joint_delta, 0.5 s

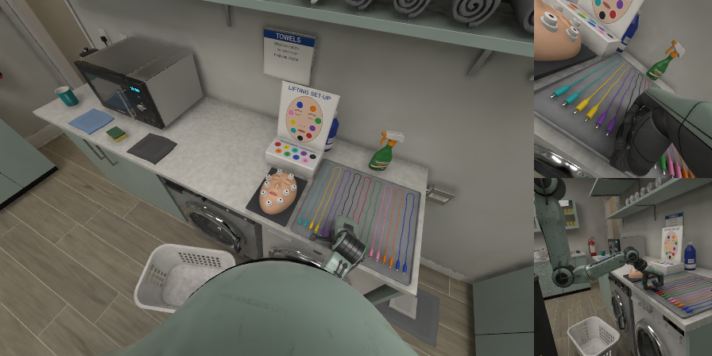R joints 36 -7 114 10 -70 -16, 470 -220 16, 3 -1 -100, 93 -36 3, 16, tips 22 31 129, 23 81 131, 8 53 90, -13 48 80. Torso joints 770. Base. Camera 104 8 842, 60 7 -80, 11 -99 0

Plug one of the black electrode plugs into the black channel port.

R489533462493507510501t500500500i500500500m500500500r500500500 B500500500
